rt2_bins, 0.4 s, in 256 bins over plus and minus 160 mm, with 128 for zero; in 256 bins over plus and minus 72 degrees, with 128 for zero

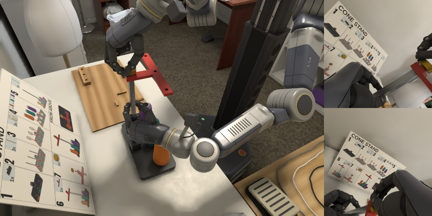R 644 64 353, 1 0 -100, 90 -44 1, 0, tips 26 50 117, 23 56 124, 6 59 124, -10 43 56, -22 42 51. L 640 66 230, -26 -96 0, -96 26 1, 2, tips 16 -34 125, 17 -57 125, 7 -45 63, -10 -43 56, -22 -42 51. Base. Camera 843 443 663, -44 -53 -72, -79 61 3

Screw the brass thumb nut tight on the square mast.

0 128 128 128 128 128 128 148 123 97 136 130 150 132 129 149 133 128 126 133 128 127 132 128 128 128 128 128 128 255 128 128 128 128 128 128 128 128 128 128 128 128 128 128 128 128 128 128
